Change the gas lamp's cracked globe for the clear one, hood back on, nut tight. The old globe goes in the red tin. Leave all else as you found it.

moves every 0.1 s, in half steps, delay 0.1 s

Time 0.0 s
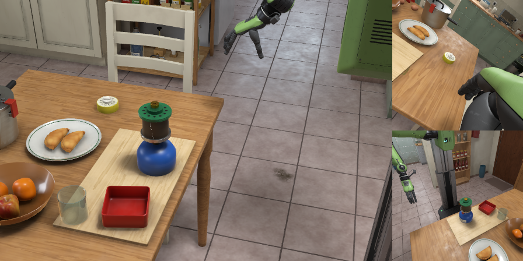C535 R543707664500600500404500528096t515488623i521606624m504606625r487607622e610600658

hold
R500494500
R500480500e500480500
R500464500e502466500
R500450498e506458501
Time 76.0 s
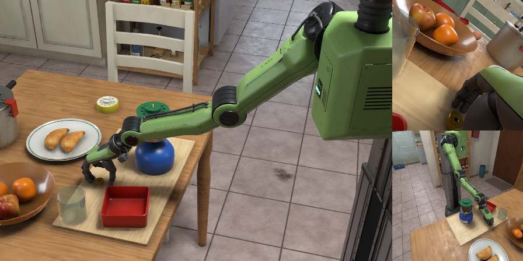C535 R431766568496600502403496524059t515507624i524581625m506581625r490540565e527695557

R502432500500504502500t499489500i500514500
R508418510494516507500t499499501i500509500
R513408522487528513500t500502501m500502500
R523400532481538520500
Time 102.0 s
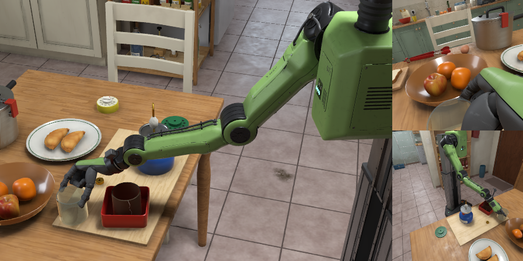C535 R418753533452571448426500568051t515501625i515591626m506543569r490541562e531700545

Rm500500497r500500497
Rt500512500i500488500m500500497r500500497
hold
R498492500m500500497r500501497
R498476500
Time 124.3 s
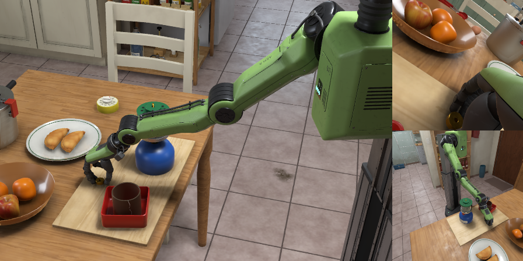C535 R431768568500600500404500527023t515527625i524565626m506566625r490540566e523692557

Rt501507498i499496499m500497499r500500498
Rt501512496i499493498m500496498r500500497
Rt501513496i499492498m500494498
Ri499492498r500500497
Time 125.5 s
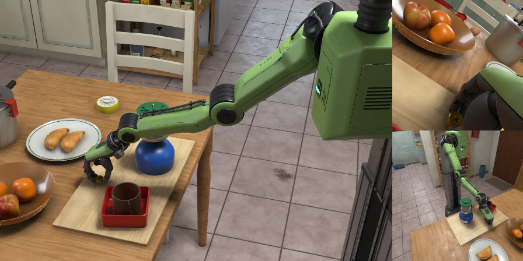C535 R431764568500600500404500528018t515530624i524564625m506564625r490541558e526695558

R536444488499502504500r500501499
R555444485499502504500
R573444481501502506500
R586442478500500508500
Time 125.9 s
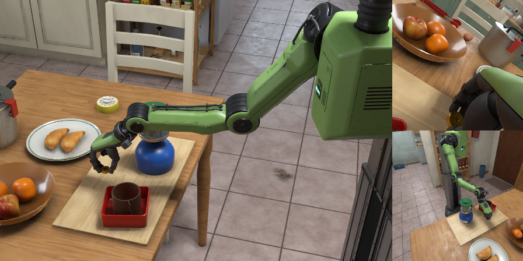C535 R440752566497600500405497530018t515530624i524564625m506564625r490542556e542705560

R596440476500500510500
R604438478497500512500
R609442483497502512500
R612446490495504511500
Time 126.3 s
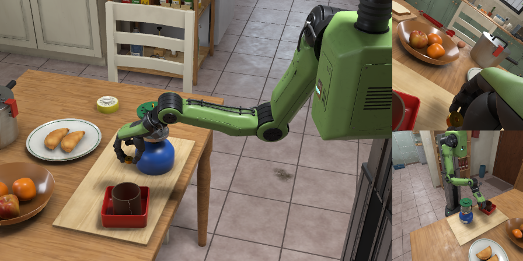C535 R461739561489599499405489530018t515530624i524564625m506564625r490542556e564712566

R610456504496508507500
R607470524498514501500
R599492551497522495500
R590510571498530491500
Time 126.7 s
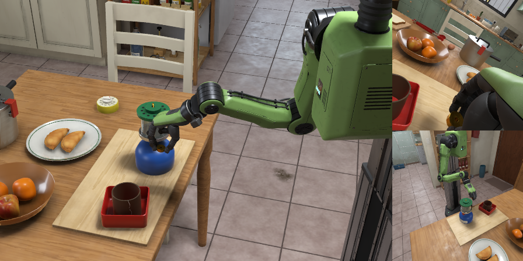C535 R485731564484599498409486538018t515530624i524564625m506564625r490542556e584708581

R580524585501536488500
R575530590503538488500
R570532593502540490500
R568530593504542493500
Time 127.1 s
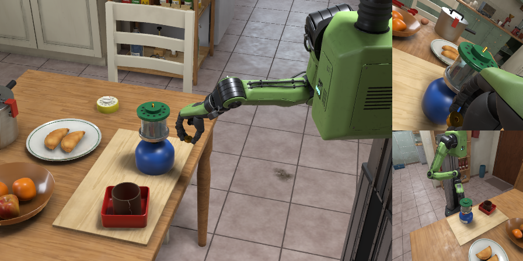C535 R502736583492600502421493561018t515530624i524564625m506564625r490542556e595694601

R560526583506538493500
R551520570505532495500
R535514550504524499500
R523508534504516499500
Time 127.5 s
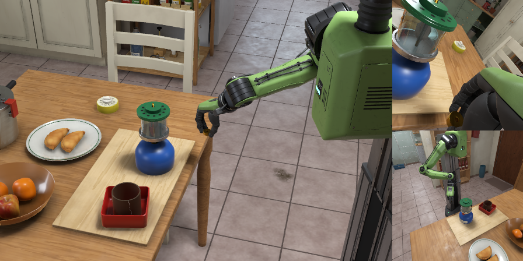C535 R515742600496600506439493579018t515530624i524564625m506564625r490542556e598682611

R510504517502508499500
hold
Rt502511498i499492498m500494498r500501499
R500498498
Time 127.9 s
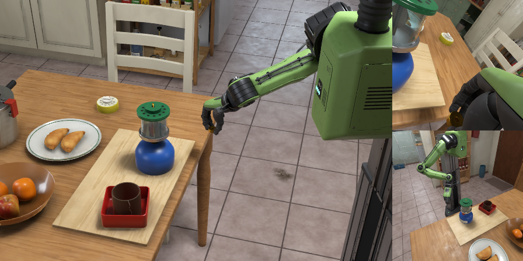C535 R517743603497600508443492582018t515530624i524564625m506564625r490542556e598681611

hold
R500492500e500492502
R500482500e500480502
R500468500e500466500
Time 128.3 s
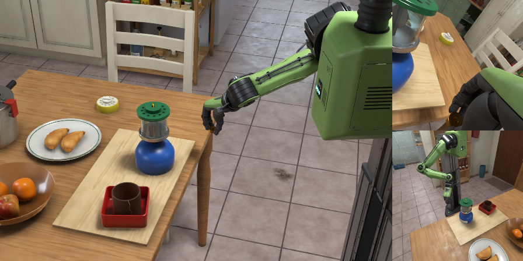C535 R517741603497600508443492582018t515529625i524563625m506563624r490543555e598679612

R500456500e500456502
R500446500t501511497i499494498m499496498e499450504
R500442500e496446507
R500446500e499450506
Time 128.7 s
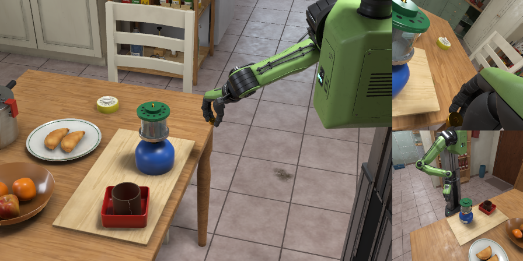C535 R517731603497600508443492582018t515529625i524563625m506563624r490543555e597668612

R500454500t501512497e500454502
R500454500t501512496i498493498e500456500
R500452500e500454502
R500452500e500452502
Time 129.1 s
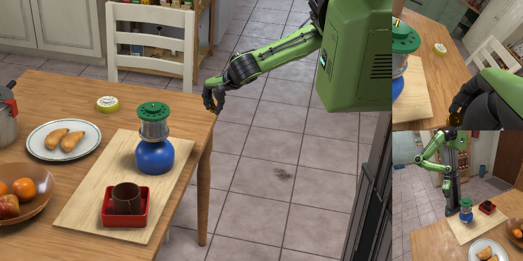C535 R517721603497600508443491582018t515530624i524563625m506563624r490543555e597658612

R500454500e500454502
R500454500e500454500
R500454500e500454500
R500458500e500456500
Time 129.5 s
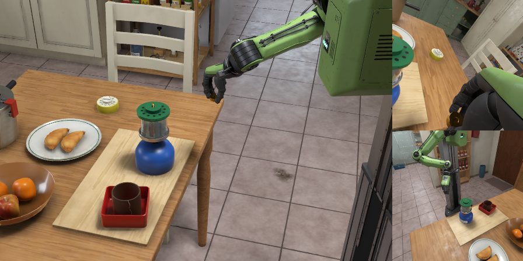C535 R517711603497600508443491582018t515530624i523563625m506563624r490543555e598648612

R500466502e503462495
R500478500e501474496
R500490500
hold
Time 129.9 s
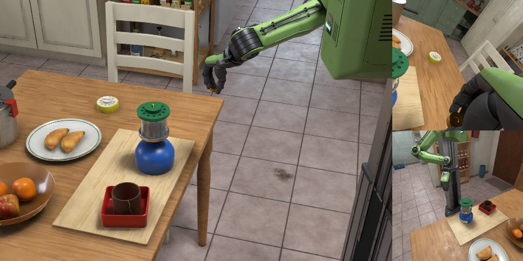C535 R517705603497600507443492582018t515530624i523563625m506563624r490543555e598643611

Rt500512497
hold
hold
B501500500
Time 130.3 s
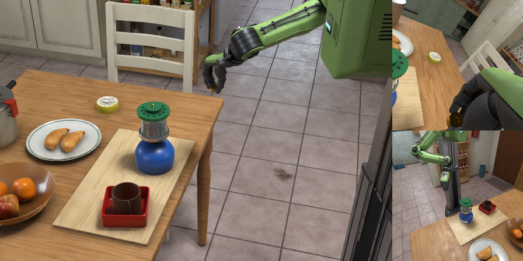C535 R517705603497600508443492582018t515530624i523563625m506563624r490543555e598643612

B510500502
B524500506
B539500511
B550501515
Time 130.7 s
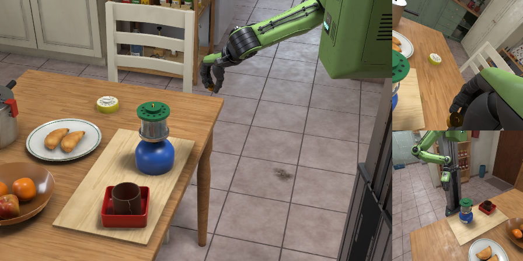C535 R511704602496600508443492581018t514530624i523563625m506563624r490543555e587642611

B556501517
B556501515
B550501512
B540501510
